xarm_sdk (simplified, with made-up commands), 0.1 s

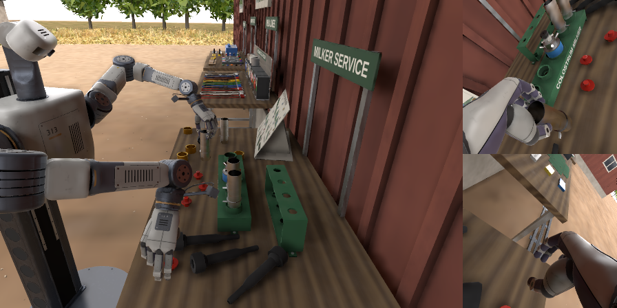R 540 -217 100, -11 -2 -99, 19 -98 0, 36, tips 15 21 125, 24 72 126, 6 72 125, -10 40 66, -22 39 59. L 413 481 156, 0 0 -100, -90 43 0, 37, tips 15 -21 124, 22 -72 125, 4 -74 125, -12 -67 122, -27 -69 109. Base. Camera 797 -680 641, -20 88 -43, 97 22 1
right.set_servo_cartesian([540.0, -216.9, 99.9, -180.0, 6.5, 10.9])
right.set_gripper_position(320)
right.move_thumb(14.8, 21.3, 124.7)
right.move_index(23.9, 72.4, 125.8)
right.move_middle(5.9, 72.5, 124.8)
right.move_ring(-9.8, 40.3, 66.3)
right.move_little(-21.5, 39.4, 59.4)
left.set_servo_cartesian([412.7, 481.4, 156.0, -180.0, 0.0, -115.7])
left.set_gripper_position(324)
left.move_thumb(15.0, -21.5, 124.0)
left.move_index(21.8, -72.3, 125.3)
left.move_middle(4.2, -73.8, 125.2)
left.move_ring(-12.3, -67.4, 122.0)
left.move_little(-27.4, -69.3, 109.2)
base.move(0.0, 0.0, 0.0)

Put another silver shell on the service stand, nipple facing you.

right.set_servo_cartesian([540.0, -217.5, 99.7, -180.0, 6.4, 10.9])
right.move_thumb(14.9, 20.7, 123.9)
right.move_index(23.9, 72.3, 125.8)
right.move_middle(5.9, 72.4, 124.8)
right.move_ring(-9.8, 40.4, 66.4)
right.move_little(-21.3, 39.4, 59.5)
left.set_servo_cartesian([430.9, 468.7, 191.0, -180.0, 0.0, -105.8])
left.set_gripper_position(191)
left.move_thumb(17.0, -44.0, 118.5)
left.move_index(20.8, -59.3, 122.3)
left.move_middle(4.6, -65.4, 123.0)
left.move_ring(-12.3, -67.3, 122.0)
left.move_little(-27.4, -69.1, 109.2)
